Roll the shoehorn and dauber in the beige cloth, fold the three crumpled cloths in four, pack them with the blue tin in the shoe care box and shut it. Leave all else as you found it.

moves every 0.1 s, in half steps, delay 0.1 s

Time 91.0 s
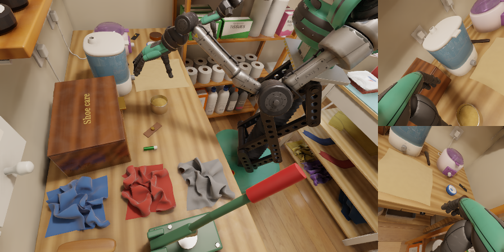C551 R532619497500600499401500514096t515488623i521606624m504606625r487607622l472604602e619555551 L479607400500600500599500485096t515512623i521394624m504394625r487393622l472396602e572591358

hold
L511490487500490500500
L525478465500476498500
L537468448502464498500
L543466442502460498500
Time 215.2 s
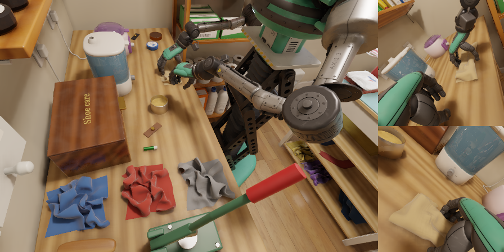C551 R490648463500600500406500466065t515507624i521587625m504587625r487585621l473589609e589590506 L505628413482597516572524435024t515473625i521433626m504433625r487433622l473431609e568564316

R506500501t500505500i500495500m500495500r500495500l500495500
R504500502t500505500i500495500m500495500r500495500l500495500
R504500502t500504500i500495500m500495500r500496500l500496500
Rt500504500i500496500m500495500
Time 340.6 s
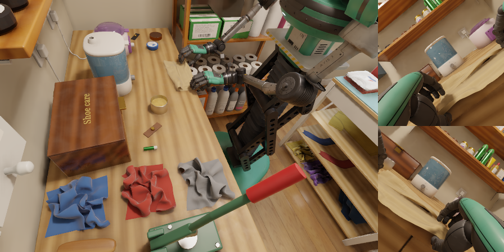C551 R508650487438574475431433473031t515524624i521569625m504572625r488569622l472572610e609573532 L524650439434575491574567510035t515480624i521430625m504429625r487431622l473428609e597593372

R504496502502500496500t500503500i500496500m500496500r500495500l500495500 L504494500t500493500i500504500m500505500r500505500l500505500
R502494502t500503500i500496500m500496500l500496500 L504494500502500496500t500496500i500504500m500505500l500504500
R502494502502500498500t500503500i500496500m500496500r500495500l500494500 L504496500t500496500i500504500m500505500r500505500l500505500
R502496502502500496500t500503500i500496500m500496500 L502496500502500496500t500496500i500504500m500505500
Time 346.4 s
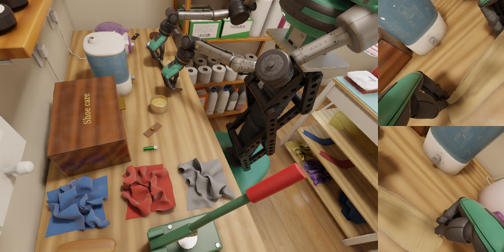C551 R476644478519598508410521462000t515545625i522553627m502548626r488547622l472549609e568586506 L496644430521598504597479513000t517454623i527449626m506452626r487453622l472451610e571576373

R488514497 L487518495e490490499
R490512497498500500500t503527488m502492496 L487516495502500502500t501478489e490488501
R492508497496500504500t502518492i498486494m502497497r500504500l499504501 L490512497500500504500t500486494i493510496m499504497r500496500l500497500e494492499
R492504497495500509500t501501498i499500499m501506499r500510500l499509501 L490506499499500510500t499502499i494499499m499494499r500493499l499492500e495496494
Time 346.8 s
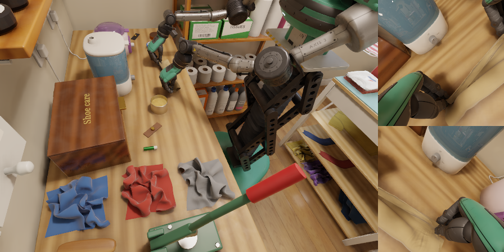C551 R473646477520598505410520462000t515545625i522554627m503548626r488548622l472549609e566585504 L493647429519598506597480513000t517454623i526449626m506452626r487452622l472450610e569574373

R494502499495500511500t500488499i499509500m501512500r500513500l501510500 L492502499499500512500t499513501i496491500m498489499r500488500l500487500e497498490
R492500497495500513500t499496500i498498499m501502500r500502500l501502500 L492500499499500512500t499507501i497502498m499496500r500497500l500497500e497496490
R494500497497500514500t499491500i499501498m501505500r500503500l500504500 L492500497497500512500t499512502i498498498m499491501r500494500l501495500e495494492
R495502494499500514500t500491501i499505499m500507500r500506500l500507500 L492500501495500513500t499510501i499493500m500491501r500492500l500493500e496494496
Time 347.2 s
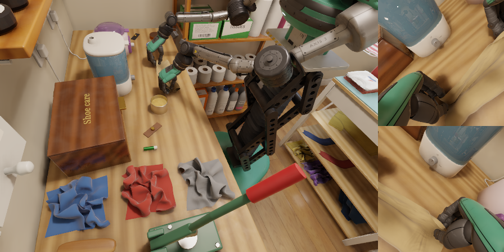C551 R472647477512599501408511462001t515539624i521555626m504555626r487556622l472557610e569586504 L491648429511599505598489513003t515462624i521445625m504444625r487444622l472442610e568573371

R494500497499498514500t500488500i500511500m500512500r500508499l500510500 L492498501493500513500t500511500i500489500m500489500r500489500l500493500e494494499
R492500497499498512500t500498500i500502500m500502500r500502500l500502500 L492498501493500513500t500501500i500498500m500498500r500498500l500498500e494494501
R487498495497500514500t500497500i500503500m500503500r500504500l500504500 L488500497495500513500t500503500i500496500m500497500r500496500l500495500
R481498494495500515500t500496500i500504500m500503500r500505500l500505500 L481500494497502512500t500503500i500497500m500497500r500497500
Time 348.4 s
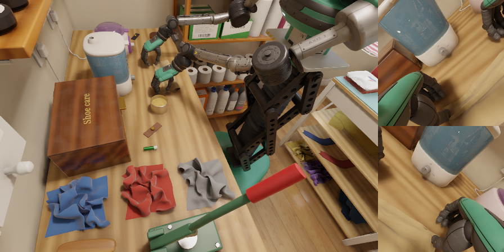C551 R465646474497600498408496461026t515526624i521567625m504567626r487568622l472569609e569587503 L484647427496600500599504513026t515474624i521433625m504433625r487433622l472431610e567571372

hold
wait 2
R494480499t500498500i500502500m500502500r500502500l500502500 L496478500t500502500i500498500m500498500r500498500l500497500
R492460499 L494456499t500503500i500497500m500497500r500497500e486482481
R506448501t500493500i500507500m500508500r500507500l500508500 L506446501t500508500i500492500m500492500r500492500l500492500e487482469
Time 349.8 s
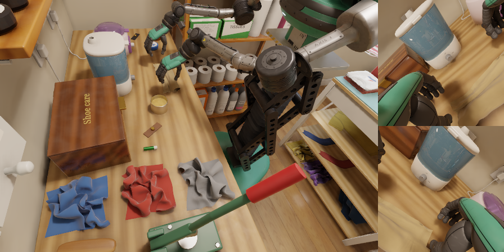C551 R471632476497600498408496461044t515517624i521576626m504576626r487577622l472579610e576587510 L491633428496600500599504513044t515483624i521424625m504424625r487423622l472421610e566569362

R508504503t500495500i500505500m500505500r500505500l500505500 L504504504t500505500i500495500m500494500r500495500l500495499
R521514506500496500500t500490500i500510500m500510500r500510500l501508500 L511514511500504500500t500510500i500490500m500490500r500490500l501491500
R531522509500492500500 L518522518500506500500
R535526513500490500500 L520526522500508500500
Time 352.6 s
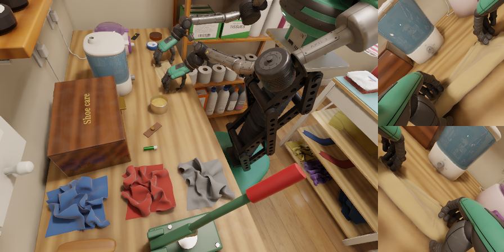C551 R482648480497600498411496454050t515516624i521581625m504582625r487582622l472584610e585588513 L497649435497600500600503506053t515487624i521419625m504419625r487419622l473416609e569574369

Rt500505500i500497500m500498500r500494500l500493500 Lt500498500i500502500m500502500r500502500l500501500
Rt500498500m500497500r500499500l500499500 Lt500496500i500502500r500505500l500504500
Rt500501500i500495499m500494499r500498500l500498500 Lt501492499i500505500m500503500l500504500
Rt500502500i500498500m500498500r500496500l500497500 Lt500498500i500503500m500504500r500502500l500503500
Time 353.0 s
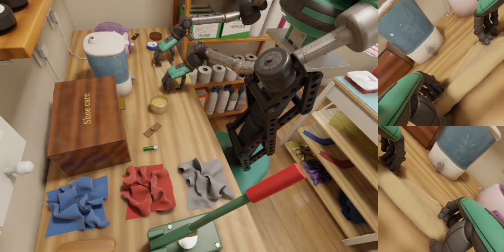C551 R482648480497600498411496454045t515518624i521577625m504578625r487578622l472579609e585588513 L497649435497600500600503506044t515481624i521423625m504421625r487425622l473422609e569574369

Rt500501500i500498500m500498500r500498500l500499500 Lt500496500i500503500m500502500r500503500l500504500
Rt500503500i500499500r500496500l500496500 Lt500492499i500505499m500504499r500504500l500504500
Rt500508499i500495500m500497500r500496500l500496500 Ll500504500
Rt500511498i500494499m500496499 Lt500495499r500504500l500503500
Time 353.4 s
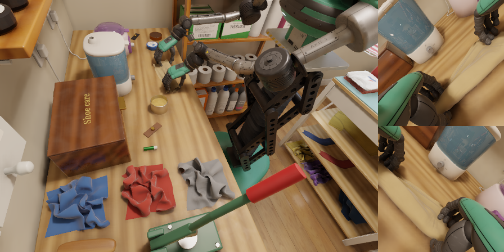C551 R482648480497600498411496454039t515521624i521575625m504576625r487573622l472575609e585588513 L497649435497600500600503506031t516474623i521429625m504426625r487429622l473427609e569574369

Rt501512498i500493499m500495499r500497500l500497500 Lt500494499i500504500m500503500r500503500l500503500
Rt501509498i500494499m500495499r500496500l500496500 Lt500497499r500503500l500503500
Rt500507499i500495500m500496500r500496500l500496500 Lt500493499i500505500m500504500r500502500l500503500
Rt500505499i500495500m500496500r500496500l500496500 Lt500493499i500505500m500504500r500503500l500503500
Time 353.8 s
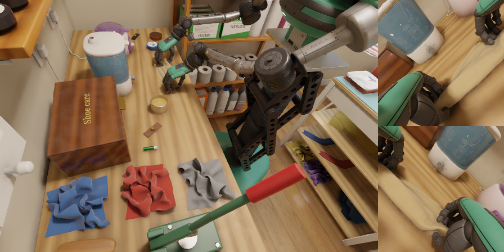C551 R482648480497600498411496454020t516534622i521567624m504570624r487568622l472570609e585588513 L497649435497600500600503506023t516469622i521433625m504429625r487432622l473430609e569574369

Rt500504500i500496500m500496500r500497500l500496500 Li500504499m500504500
Rt500501501r500497500l500496500 Lt500497500m500503500r500504500l500503500
Rt500498501i500499500r500496500l500496500 Lt500501501i500501500m500502500r500504500l500504500
Rt499497501m500499500r500496500l500497500 Lt500503501
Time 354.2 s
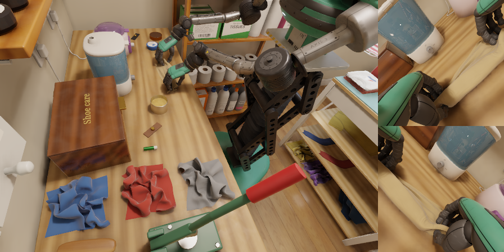C551 R482648480497600498411496454014t516536623i521564624m504566624r488564622l472566609e585588513 L497649435497600500600503506014t516464622i521436624m504433624r487436622l473434609e569574369

Rt499496501l500497500 Lt500504501i500500501r500502500l500503500
Ri500501501 Lr500502500
Rt500497501m500500501r500499500 Lt500503501
hold
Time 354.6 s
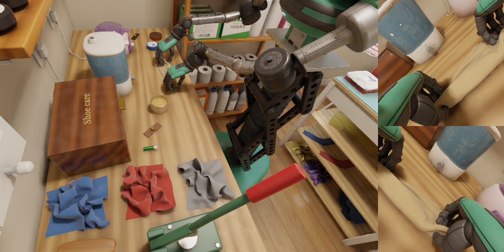C551 R482647480497600498411496454019t515531624i521564625m504566625r488561622l472563609e585588513 L497649435497600500600503506019t515469624i521436625m504434624r487439622l473437609e569574369

Rm500499500r500499500l500499500
Rm500499500r500499500 Lt500501500l500501500
Rt500501500i500499500m500498500 Lt500499500m500501501
Rt500506498i500496499m500498499r500499500 Lt500494498i500503499m500502500
Rt501513496i500493498m500496499 Lt501488496i500506498m500504499
Rt501515496i500492498m500496499r500499500l500499500 Lt501486496i500508498m500505499r500501500
hold
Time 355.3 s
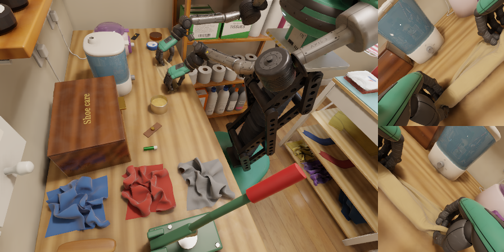C551 R482648480497600498411496454007t516539622i521560624m504562624r488559622l472562609e585588513 L497649435497600500600503506009t516462622i521439624m504436624r487439622l473438609e569574369

Ri500496499m500497499r500499500l500498500 Ll500501500
Rt500506498i500495499m500497500r500498500l500498500 Lt501495498i500504499m500502499r500502500l500502500
Rr500497500l500498500 Li500505499
Ri500494499m500497500 Lm500502500r500502500l500502500
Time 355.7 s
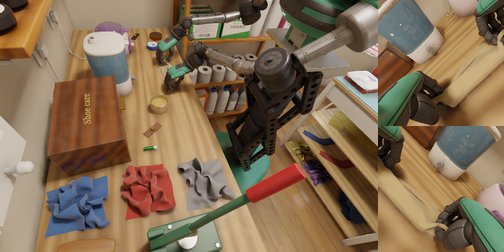C551 R482647480497600498411496454001t516543621i521558624m504560624r488558622l472559609e585588513 L497649435497600500600503506001t516457620i521441624m504440624r487441622l472439609e569574369

Rt501507497i499494498m500497499r500498500l500498500 Lt500495499
Ri499494498m500497499 Lr500501500
Rt500508497i499493498m500497499r500499500 Lt500494498i499506498m500502499r500501500l500501500
Lt500494498r500502500l500502500
hold
Rt501509497m500497499r500499500l500499500 Li500507498m500502500
Lt501494498
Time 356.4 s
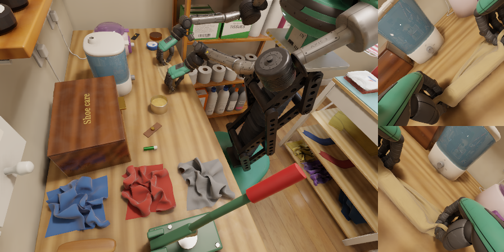C551 R482647480497600498411496454000t516543622i520557625m504558625r488554622l472556609e585588513 L497649435497600500600503506000t516457621i521442625m504442624r487444622l472442609e569574369

hold
Ri500492498m500496499r500499500l501499500 Lt501493497m500502499
Li499507498r500501500l500501500
Rt501510496i500492497
Rr500499500l500499500
R500496500t501511496m501496498 L500494500
R500486500 L500484500i500508498m501502500
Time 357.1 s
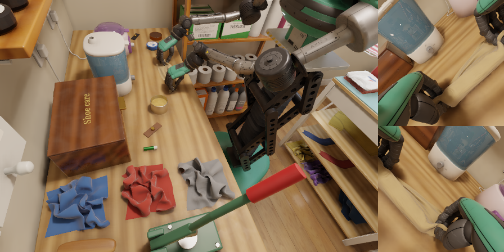C551 R482647480497600498411496454000t516542622i521557625m504557625r488553622l473555609e585588513 L497649435497600500600503506000t516456621i520442625m504442624r487445622l472443609e569574368

R498472500 L498474500
R496462500 L498466498t501492497
R496458498 L496462498i500508497m500502499r500501500l500501500
R494460499 L494462497m500503499
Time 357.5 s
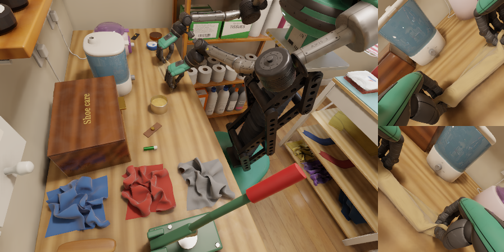C551 R482642480497600498411496454000t516543622i521558625m504557625r488553622l473555609e585587515 L497643435497600500600503506000t516457621i521442625m505442624r487445622l472443609e568573366

R496470498 L494472499
R498484500 L496484498t500491497
R500496500 L500496500
hold
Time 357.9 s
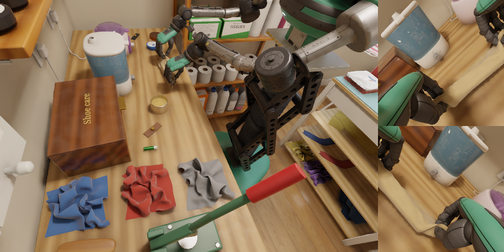C551 R481637480497600498411496454000t516543622i521558625m504557625r488553622l473555609e584586516 L496639435497600500600503506000t516457622i521442625m504443624r487446622l472444609e567572365

hold
hold
hold
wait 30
R492508499499500490500 L489506495507500493500
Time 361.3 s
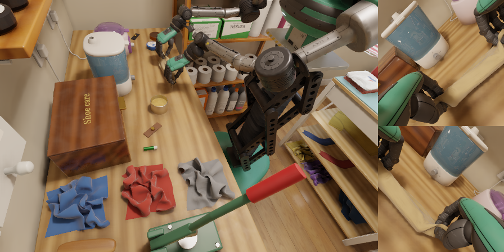C551 R481637480497600498411496454000t516543622i521558625m504557625r488553622l473555609e584586516 L496639435497600500600503506000t516457622i521442625m504443624r487446622l472444609e567572365

R482516496498500482500 L479512492513500487500
R469518493500500480500 L469516489510500483500
R463514489504500484500 L463516491504500484500e480474522
R459512488505500489500 L461514490501500488500e473468529
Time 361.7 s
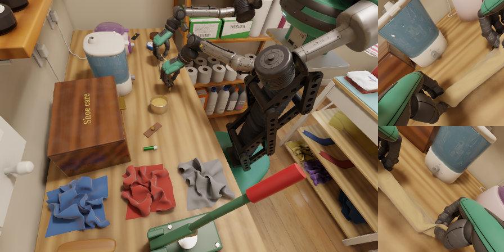C551 R477640478509600499412507454000t516543622i521558625m504557625r488553622l473555609e574585512 L491642434507600506600493506000t516457622i521442625m504443624r487446622l472444609e565570368

R459512488504500496500 L459512488e479474530
R463514489 L461514488
R465516489498500502500 L463514489500500504500
R465516491497500506500 L467514489501500508500
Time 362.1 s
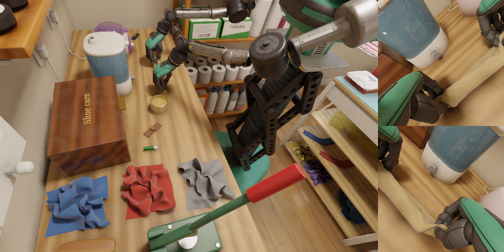C551 R469643476511599500412510454000t516543622i521558625m504557625r488553622l473555609e565584506 L483645431509599506599491506000t516457622i521442625m504443624r487446622l472444609e562566374

R469516489497500510500 L469516491499500510500
R473514493501500514500 L473518493493500511500
R481514492504500518500 L480514496487500513500
R489508495503500514500t500503498i500496498m500500499r500504500l499504500 L490508499t500497499i500504499m500499500r500496500l500496500
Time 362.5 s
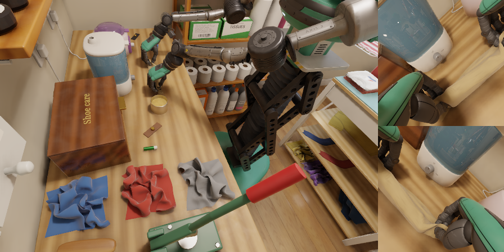C551 R463647474503600499411502454000t516543622i521558625m505557625r488553622l473555609e563584503 L477648430502600502600498506000t516457622i521442625m504443624r487446622l472444609e563565381

R498504498501500508500t499491501i500505500m500507500r500512500l499510500 L496502500497500506500t499510502i500495500m500492501r500491500l500492500
Rt499483502i500511500m500511500r500516500l500514500 L500500498t499518503i500489501m500488501r500487500l500490500
R500500500t499481503i500512501m500511501r500512500l500510500 Lt499519502i500488500r500491500l499488500
Rt499488502r500507500l501508500 L500500498498498502500i500493500r500492500l500491500
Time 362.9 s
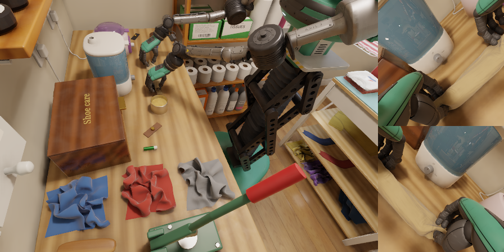C551 R462647474499600500411499454023t515529624i521567625m504567625r488567622l472568610e564585503 L477648430499600500600501506024t515471624i521433626m504432625r487434622l472434610e563565382

R500498502498500502500t500497500i500501500m500501500r500501500l500503500 L500498500t500502500i500501500m500501500r500499500l500497500
R502498502t500495500i500505500m500505500r500505500l500507500 L502496502t500503500i500497500m500497500r500494500l501495500
Rt500490500i500510500m500510500r500510500l500511500 Lt500508500i500491500m500491500r500490500l500491500
R500496500t500489500i500511500m500511500r500511500 L500496500t500511500i500488500m500488500r500488500l500489500
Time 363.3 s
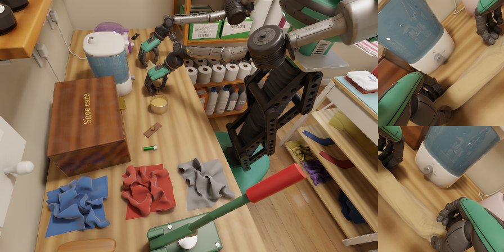C551 R462647474498600499411498454038t515521625i521573625m504573625r487574622l472576610e565585503 L477648430498600499600502507034t515478624i521428625m504428625r487428622l473425610e563565382

Rl500507499 Lt500509500l500492500
L500496500
Rl500501500
Lr500499500
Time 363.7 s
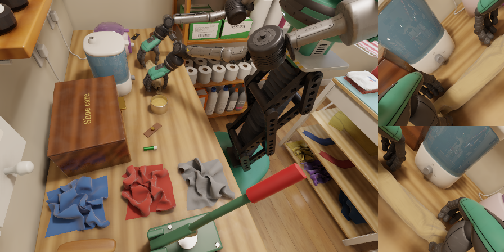C551 R462647474498600499411498454052t515514624i521580625m504580625r487581622l472583609e565585503 L477647430498600499600502507051t515486624i521420625m504420625r487420622l472417610e563565381

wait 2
R500498498
hold
R502486500t500496500i500504500m500504500r500504500l500504500 L502484500500500502500t500504500i500496500m500496500r500496500l500496500
R504462502500500502500 L504460500
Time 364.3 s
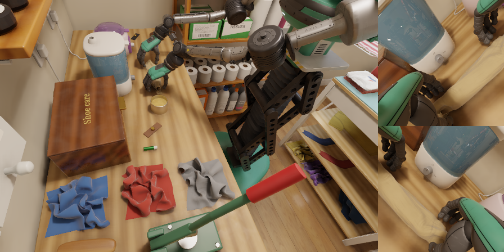C551 R462646474498600499411498454053t515513624i521581625m504581625r487581622l472584609e565585503 L477647430498600500600502507053t515487624i521419626m504419625r487418622l472416610e563565380

R510444503498500502500 L508442499500500504500i500496500
R516442504498500502500 L518442500e491488445
R523448508 L524446500
R523450510 L526448500
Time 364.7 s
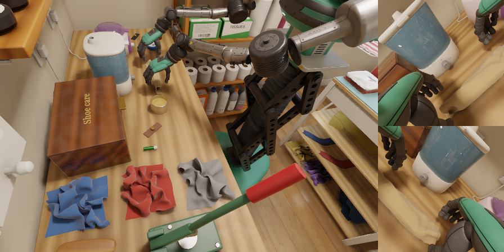C551 R465635475496600499411496454059t515510624i521584625m504584625r487584622l472587609e569585508 L480636430496600500600504507060t515491624i521416626m504416625r487415622l472413610e561564369

R519462508 L522460500
R511480505
hold
hold
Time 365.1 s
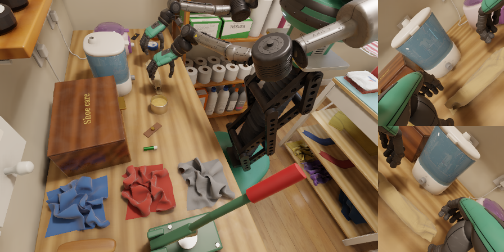C551 R468630476497600498411496454059t515510624i521584625m504584625r487584622l472587609e571584511 L483631430496600500600504507060t515491624i521416626m504416625r487415622l472413610e561563365

hold
R524480494t500504500i500497500m500497500r500497500l500498500 L525478486t500496500i500503500m500503500r500503500l500502500
R549462489498500502500t500503500i500498500m500499500r500495500l500495500 L549458471500500502500t500495500i500505500m500505500r500505500l500504500
R567452486498500504500t500509500i500496500m500498500r500496500 L563446462500500504500
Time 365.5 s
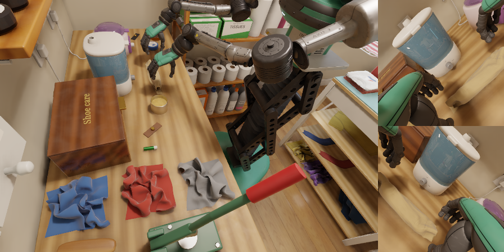C551 R472627475496600498411496454055t515512624i521582625m504583625r487582622l472584609e574584513 L486627427496600500600504507054t515488624i521418626m504418625r487418622l473416610e562563359

R569452483t500502500m500497500e556506521 L567448461500500504500t500495500i500502500m500501500l500502499
R567452484498500502500t500506500i500497500m500498500 L565448464t500499500i500501500m500501500
R559458486498500502500t500498500i500499500 L559452466498500502500e516486438
R537474492m500499500 L538470478
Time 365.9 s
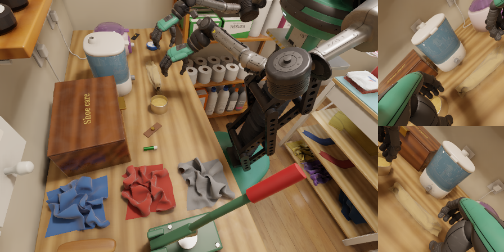C551 R485617472493600497412493454048t515517624i521579625m504581625r487580622l472582609e585585517 L499617420493600500600507507049t515485624i521420626m504421625r487420622l473418609e566562345

R514488499
Rt500499500
hold
hold
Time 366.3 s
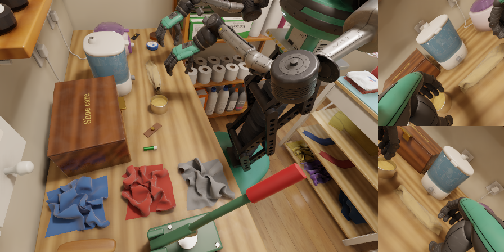C551 R487616472493600497412493454050t515514624i521579625m504580625r487580622l472582609e587585518 L501616419493600499600507507049t515485624i521421626m504421625r487420622l472418609e566561343

L500498500
hold
L500496500
R500500500
